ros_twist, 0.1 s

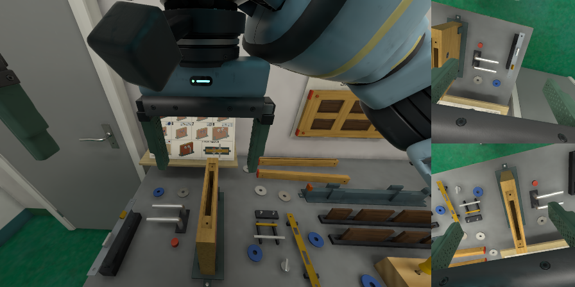R 298 20 1293, 0 0 -100, 0 100 0, 110. L 266 251 1335, 0 0 -100, 0 100 0, 110. Base. Head 2 35. Camera 140 3 1429, 82 3 -57, 3 -100 0

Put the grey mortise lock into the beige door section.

right_twist: {linear: {x: 0.031, y: -0.100, z: -0.150}, angular: {x: -0.17, y: -0.18, z: 0.00}}
right_gripper: {position: 0.070}
left_twist: {linear: {x: 0.007, y: 0.073, z: -0.110}, angular: {x: -0.52, y: -0.02, z: 0.17}}
left_gripper: {position: 0.070}
cmd_vel: {linear: {x: 0.000, y: 0.000}, angular: {z: 0.00}}
head: {pan: 0.00, tilt: 0.00}
